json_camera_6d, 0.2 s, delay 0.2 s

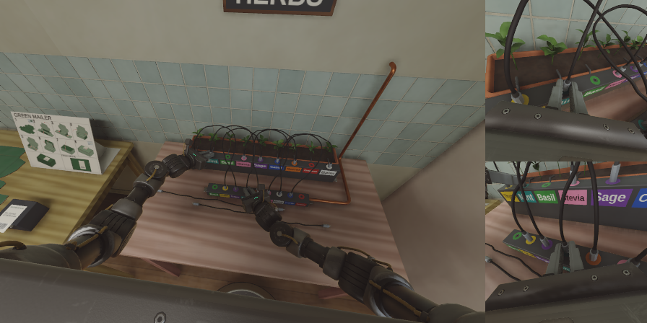R 22 130 856, -34 -35 87, 92 -30 24, 12. L -158 -37 907, 53 -26 80, 80 47 -37, 14. Base. Camera 803, 0 -63 -78
{"right": {"position": [0.022, 0.130, 0.856], "rotation": [-0.184, -0.887, -0.424, 0.922, -0.305, 0.238], "gripper": 0.012}, "left": {"position": [-0.158, -0.037, 0.907], "rotation": [0.283, -0.840, -0.463, 0.796, 0.475, -0.375], "gripper": 0.014}, "base": [0.000, 0.000, 0.000]}

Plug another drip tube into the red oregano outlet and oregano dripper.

{"right": {"position": [0.023, 0.128, 0.852], "rotation": [-0.192, -0.883, -0.428, 0.921, -0.313, 0.233], "gripper": 0.029}, "left": {"position": [-0.158, -0.038, 0.903], "rotation": [0.288, -0.835, -0.469, 0.799, 0.480, -0.363], "gripper": 0.029}, "base": [0.000, 0.000, 0.000]}
